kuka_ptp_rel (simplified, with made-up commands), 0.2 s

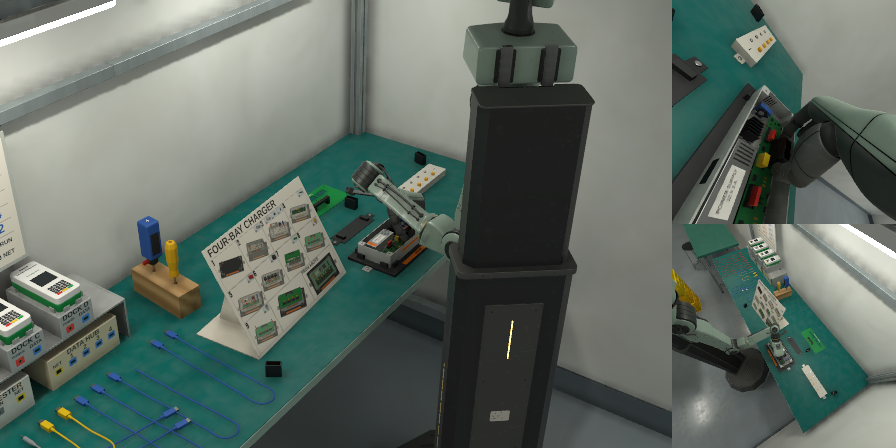R joints -41 3 103 -46 -114 67, 441 127 47, -17 -24 -96, 67 -74 7, 21, tips 16 28 148, 25 82 150, 8 54 76, -14 52 68. Torso joints 694. Base. Camera -1705 514 1428, 85 -7 -53, -8 -100 0

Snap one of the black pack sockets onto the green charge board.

PTP_REL {A1 -0.06, A2 -0.16, A3 0.41, A4 0.02, A5 0.20, A6 -0.07}
GRIP(27.0)
SET_thumb({thumb_x 1.1, thumb_y -6.5, thumb_z 0.1})
SET_index({index_x -1.0, index_y 6.7, index_z 0.1})
SET_middle({middle_x 0.0, middle_y -0.1, middle_z 3.5})
SET_ring({ring_x 0.0, ring_y -1.1, ring_z 3.0})
